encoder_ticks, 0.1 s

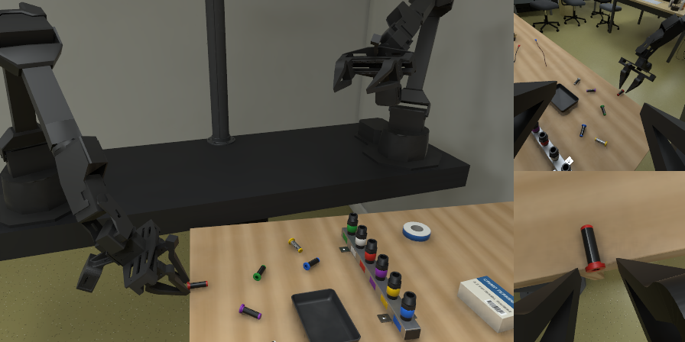R joints 25 24 116 59 35 72, 404 -198 811, 6 57 -82, 99 -10 0, 29. L joints 48 -25 130 43 10 128, 311 151 1104, 52 -77 -37, -85 -52 -12, 66. Camera 968 -226 1280, -87 25 -42, 28 96 -1
2333,2323,3373,2724,2447,2868,29,2600,1764,3524,2535,2160,3499,66

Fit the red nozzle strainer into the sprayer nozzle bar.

2333,2324,3373,2727,2450,2864,29,2600,1764,3524,2535,2160,3499,66
